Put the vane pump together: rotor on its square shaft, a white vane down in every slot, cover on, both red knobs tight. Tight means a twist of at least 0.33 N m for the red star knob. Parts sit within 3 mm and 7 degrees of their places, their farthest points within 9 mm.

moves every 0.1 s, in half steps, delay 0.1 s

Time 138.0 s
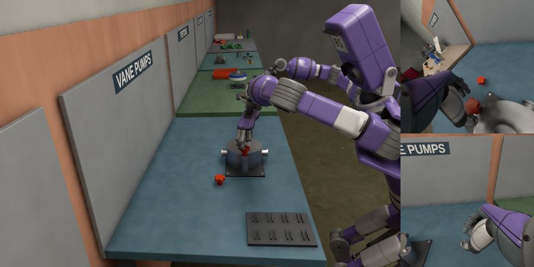C525 R561628619472582450412499548014t515532624i523561625m507561625r490541566e667603612 L538642522500600500558500581052t515487624i524419625m506420625r490460566e565576470

L500510500500538500500
L500518502500516500500t500497500i500503500m500503500
L500524502t500495500i500505500m500505500
L500522502t500495500i500505500
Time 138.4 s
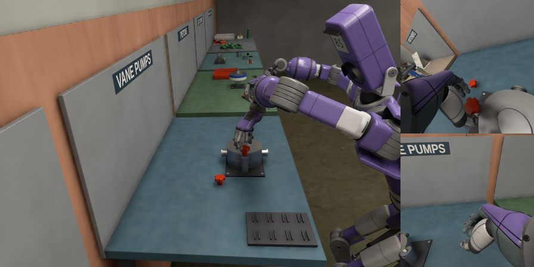C525 R561628619472582450413499548014t515532624i523561625m507561625r490541566e667603612 L538644522500600500575500566050t515486624i524421625m506422625r490460566e563576467

L500516500t500499500i500501500m501500500
Lt500491499i500504499m500504499r500500499
Lt500499500i500501500m500501500r500501500
Lt500494500i500504500m500503500r500500499
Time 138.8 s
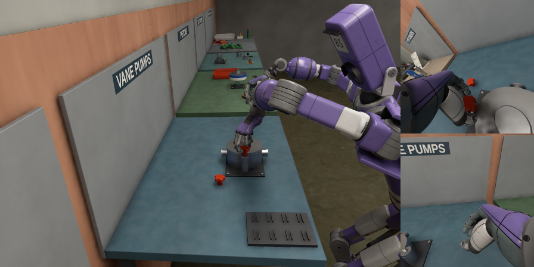C525 R561628619472582450413499548014t515532624i523561625m507561625r490541566e667603612 L538647522500600500575500566039t515480624i524426625m506426625r490460566e563577467

Lt501482496i499510499m500509498r500500498
Lt503465488i498519495m499518494r500500497
Lt504460484i498520494m499521492r500500497
Lr500500497
